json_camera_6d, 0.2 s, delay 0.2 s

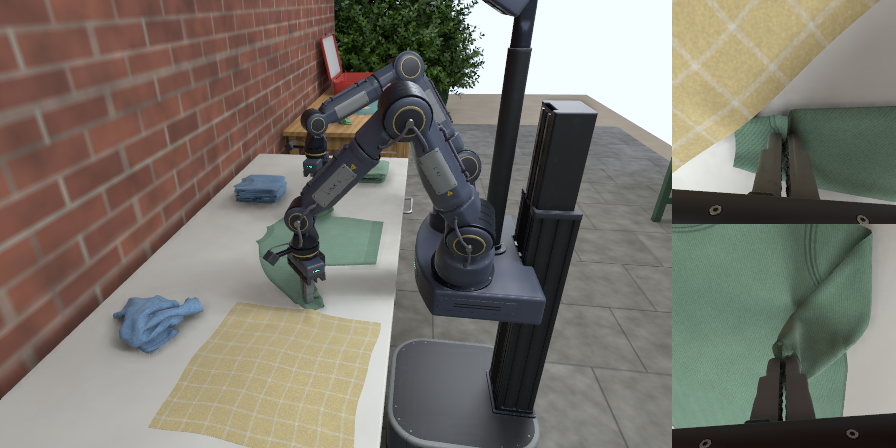R -56 -97 1363, 3 89 46, 29 -45 85, 3. L -69 178 1064, 3 89 46, -50 -39 78, 4. Base. Camera 1457, -3 -89 -46
{"right": {"position": [-0.056, -0.097, 1.363], "rotation": [-0.957, -0.104, 0.271, 0.288, -0.449, 0.846], "gripper": 0.003}, "left": {"position": [-0.069, 0.178, 1.064], "rotation": [-0.868, 0.247, -0.430, -0.495, -0.385, 0.779], "gripper": 0.004}, "base": [0.000, 0.000, 0.000]}

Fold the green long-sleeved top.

{"right": {"position": [-0.078, -0.041, 1.339], "rotation": [-0.983, -0.050, 0.175, 0.178, -0.459, 0.870], "gripper": 0.001}, "left": {"position": [-0.068, 0.180, 1.065], "rotation": [-0.867, 0.249, -0.431, -0.497, -0.384, 0.778], "gripper": 0.003}, "base": [0.000, 0.000, 0.000]}
